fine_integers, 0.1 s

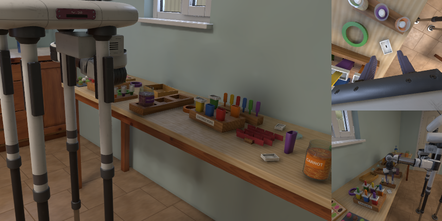R 508 452 998, -1 0 -100, -78 -62 1, 50. Base. Camera -494 -1172 1407, 64 70 -31, 75 -66 4
50791,45150,99773,28232,-13616,-100,5033,0,0,0

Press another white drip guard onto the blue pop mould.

50073,46743,95007,28768,-12666,-146,5033,8,6,0
